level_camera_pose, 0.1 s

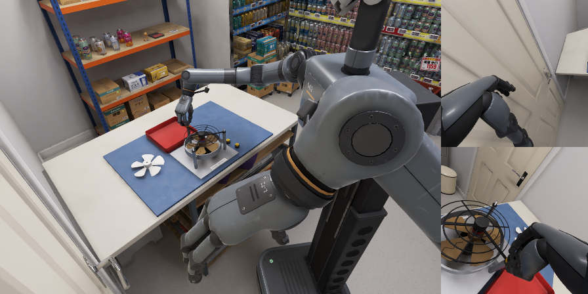R -211 780 1118, 0 100 1, -49 0 -87, 16, tips 17 28 123, 25 59 124, 6 61 124, -13 42 57. L 7 331 187, 0 100 0, 99 0 13, 96, tips 17 13 122, 29 -106 123, 6 -107 125, -18 -107 121. Base. Camera 946, -3 65 76, 100 5 0
R447695529500600501451500413016t500500500i500500500m500500500r500500500 L502583297500600500599500513096t500500500i500500500m500500500r500500500 B500500500

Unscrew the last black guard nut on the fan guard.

R447695530500600500468500405001t500507499i500496499m500497499r500501499
